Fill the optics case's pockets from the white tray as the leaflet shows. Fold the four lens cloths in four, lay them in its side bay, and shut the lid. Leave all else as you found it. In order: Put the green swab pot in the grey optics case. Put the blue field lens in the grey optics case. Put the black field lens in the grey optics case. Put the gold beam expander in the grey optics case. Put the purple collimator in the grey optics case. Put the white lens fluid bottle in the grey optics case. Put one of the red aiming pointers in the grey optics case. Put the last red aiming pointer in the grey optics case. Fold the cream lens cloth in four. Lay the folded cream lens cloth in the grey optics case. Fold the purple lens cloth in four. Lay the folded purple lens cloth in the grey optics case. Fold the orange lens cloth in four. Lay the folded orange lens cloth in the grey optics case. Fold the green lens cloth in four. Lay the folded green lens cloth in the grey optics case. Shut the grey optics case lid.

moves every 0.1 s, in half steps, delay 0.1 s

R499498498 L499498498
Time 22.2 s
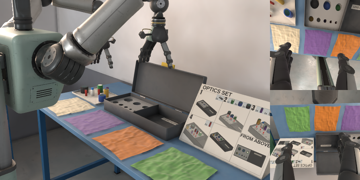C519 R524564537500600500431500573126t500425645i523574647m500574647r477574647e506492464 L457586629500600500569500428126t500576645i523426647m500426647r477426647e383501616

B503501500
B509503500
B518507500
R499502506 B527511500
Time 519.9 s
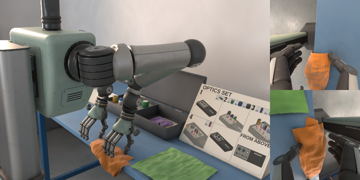C519 R487659516477595481427470439074t500454645i523546647m500546647r477546646e551547492 L454659553476595480573531561074t500546645i523454647m500454647r477455647e430553616

R505502504t500494499 Lt500507500
hold
Lt500508500
Rt500495500 Lt500508499
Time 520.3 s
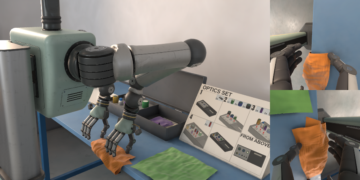C519 R488659517477595481427470438076t500452644i523546647m500546647r477546646e551547492 L455658554476595480573531561074t500546645i523454647m500454647r477455647e430553616

hold
R500498497 Lt500508499
R500492497
R502486496t500498500
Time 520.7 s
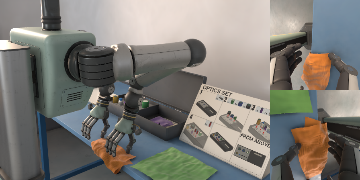C519 R488658517477595480427470439079t500449645i523546647m500546647r477546646e551546492 L455658554476595480573531561076t500548645i523454647m500454647r477455647e430553616

R504482495t500501500
R507484489t500503500
R511488484
R515490481t500503500
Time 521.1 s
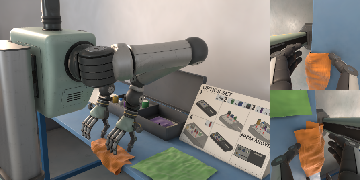C519 R490655515476595480427469439078t500450645i523546647m500546647r477546646e552544489 L455658554476595480573531561077t500549644i523454647m500454647r477455647e430553616

R515492481 Lt500505500
R512494483
R507494489
R504496495
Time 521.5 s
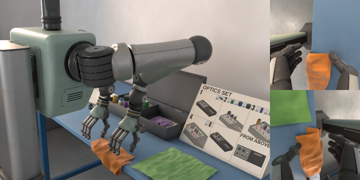C519 R493654512476595480427469439076t500452645i523546647m500546647r477546646e554543484 L455658554476595480573531561077t500549644i523454647m500454647r477455647e430553616

Lt500504501
hold
hold
R497504500
R499508498 Lt500504500
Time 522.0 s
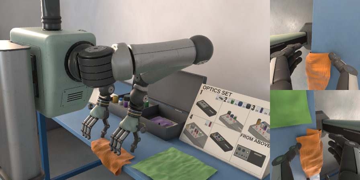C519 R493653511476595480427469439076t500452645i523546647m500546647r477546646e554543484 L456658554477595480573531561076t500548645i523454647m500454647r477455647e430553616

R498512497
R498514497
R499514498
R500510500
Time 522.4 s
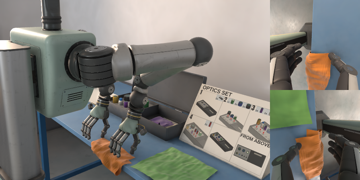C519 R493656511476595480427469439076t500452645i523546647m500546647r477546646e554545485 L456658554477595481573530561076t500548645i523454647m500454647r477455647e430553616

R499510498 Lt500503500
R499508498
R499506498
hold
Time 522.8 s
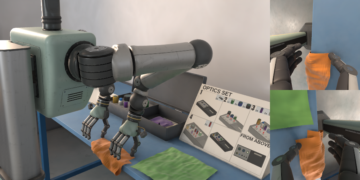C519 R493658511476595480427469439076t500452645i523546647m500546647r477546646e554546485 L456658554477595481573530561076t500548645i523454647m500454647r477455647e430553616

R497502500
hold
Rt500499501
hold
R499502498 L500504500
R505502504e496494505 L504504505
R513502510e498492504 L511504511
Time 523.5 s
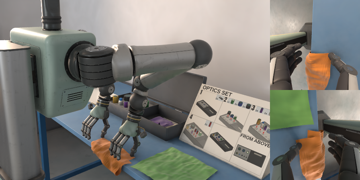C519 R493659511477595481427470439075t500453645i523546647m500546647r477546646e554546486 L456658555477595481573530561075t500547645i523454647m500454647r477455647e430553616

R519502518 L520504520
R526502523t500497500 L526504523t500505500
R530502525 L527504525t500506499
R528502524t500496500 L528504526t500507499
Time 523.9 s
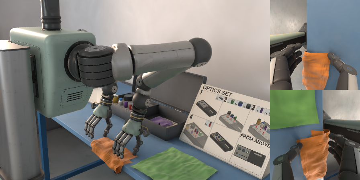C519 R498659515477595481427470439074t500454645i523546647m500546647r477546646e554545486 L460659559477595480573531561073t500545645i523454647m500454647r477455647e431552615

R527502525t500495500 L528502526
R524502522 L524502522t500508500
R510502510t500494500 L509502508
R492502493t500494500 L491502495
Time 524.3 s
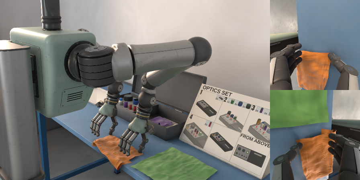C519 R503659520477595481427470439074t500454645i523546647m500546647r477546646e553544486 L466659563476595480573531561075t500547644i523454647m500454647r477455647e432552615

R479502483t500494500 L479502483
R470502475 L470504475
R468504472 L465504471
R467504470 L465504471t500498501
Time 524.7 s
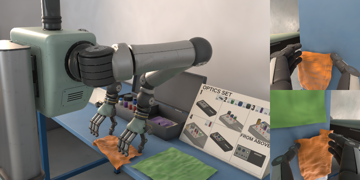C519 R499658517477595481427470439080t500448645i523546647m500546647r477546646e554545485 L462658560477596481573530561082t500554644i523454647m500454647r477455647e431552616

R468504472t500501500 L465504471t500496501e501506502
R470504470t500502500e500506503 L465504471t500494502
R470502470t500503500 L465504471t500493502
R468502472 L465504471t500493501
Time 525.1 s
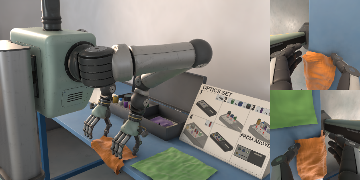C519 R493658511477596481427471439079t500449645i523546647m500546647r477546646e554546486 L456658555477596481573529561081t500553645i523454647m500454647r477455647e430553616

R468502472t500503501 L465504471t500493501
R468502472 L466504473
R468502472t500502501 L466502473t500495500
R469502473t500502500 L468502472t500496500
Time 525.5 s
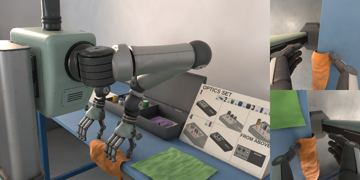C519 R488659507477595481427470439077t500451645i523546647m500546647r477546646e554547486 L450658550477596481573530561076t500548645i523454647m500454647r477455647e430554616

R476502478 L474502477
R482502483t500501500 L481502485
Lt500499500
L494500495
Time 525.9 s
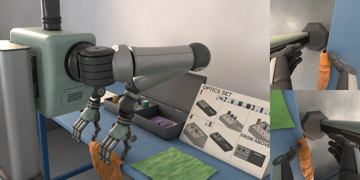C519 R483659502477595481427470439075t500453645i523546647m500546647r477546646e553549487 L445659546477595481573530561073t500545645i523454647m500454647r477455647e430556616

Lt500501500
Rt500499500
hold
Lt500502500
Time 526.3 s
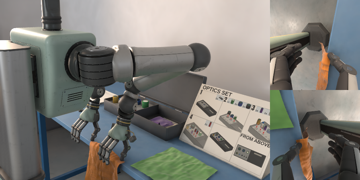C519 R483659502477595481427470439075t500453645i523546647m500546647r477546646e553549487 L445659545476595480573531561074t500546645i523454647m500454647r477455647e430556616

hold
Lt500502500
Rt500499501 Lt500503500
Rt500498501
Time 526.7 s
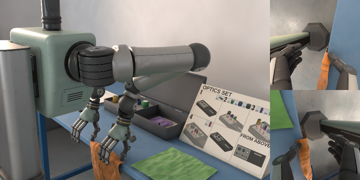C519 R483659502477595481427470439075t500453645i523546647m500546647r477546646e553549487 L445659545476595480573531561074t500546645i523454647m500454647r477455647e430557616

hold
Rt500498500 L500502500t500503500
Lt500504500
R499502498
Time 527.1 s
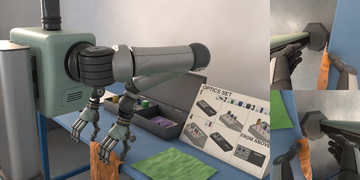C519 R482659502477595481427470439075t500453645i523546647m500546647r477546646e553549487 L445659545476595480573531561074t500546645i523454647m500454647r477455647e430557616

hold
Rt500498500
Lt500505500
hold
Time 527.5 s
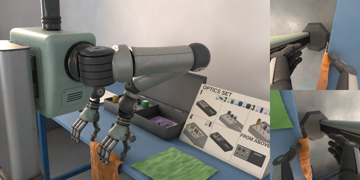C519 R482659502477595481427470439076t500452645i523546647m500546647r477546646e553549487 L445659545476595480573531561074t500546645i523454647m500454647r477455647e430557616

Lt500506500
hold
hold
hold
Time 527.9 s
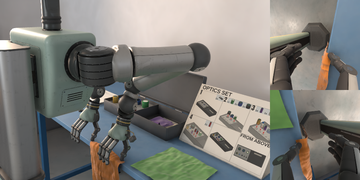C519 R482659502477595481427470439076t500452645i523546647m500546647r477546646e553549487 L445659545476595480573531561074t500546645i523454647m500454647r477455647e430557616

Lt500507499
hold
Rt500498499
hold
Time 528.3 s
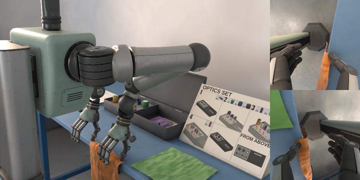C519 R482659502477595481427470439076t500452645i523546647m500546647r477546646e553549487 L445659545476595480573531561076t500548644i523454647m500454647r477455647e430557616

Lt500505500
Rt500497500
hold
hold
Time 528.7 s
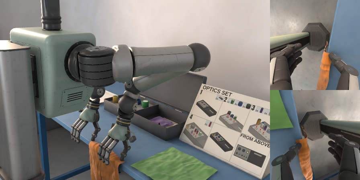C519 R482659502477595480427469439076t500452644i523546647m500546647r477546646e553550487 L445659545476595480573531561077t500549644i523454647m500454647r477455647e430557616

Lt500504501
hold
Rt500498501
Lt500503501
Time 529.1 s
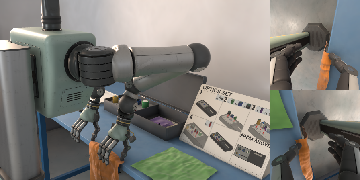C519 R482659502477595480427469439076t500452644i523546647m500546647r477546646e553550487 L445658545476595480573531561076t500548645i523454647m500454647r477455647e430556616

Lt500503500
hold
hold
R501502502 L501502502
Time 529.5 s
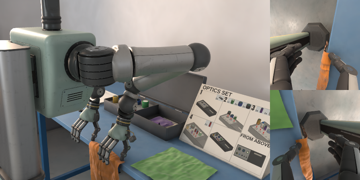C519 R482659502477595481427470439076t500452645i523546647m500546647r477546646e553549487 L445659545476595481573531561076t500548645i523454647m500454647r477455647e430556616

R505502504 L504502505
R512502509500500500500 L510502510500500500500
R514502512 L515504513502500499500
R521504517500500497500e498490504 L521504517502498499500
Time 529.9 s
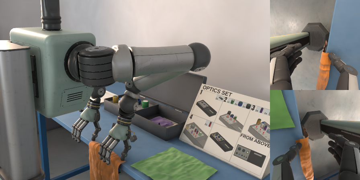C519 R484659503477595481427470438076t500452645i523546647m500546647r477546646e554549486 L446659547477595481573530561075t500547645i523454647m500454647r477455647e430556616

R526504520 L526504523502498499500
R528504524503500498500 L528504526500500497500
R530504525 L528504526502500496500
R530504525500500497500 L527504525503500498500
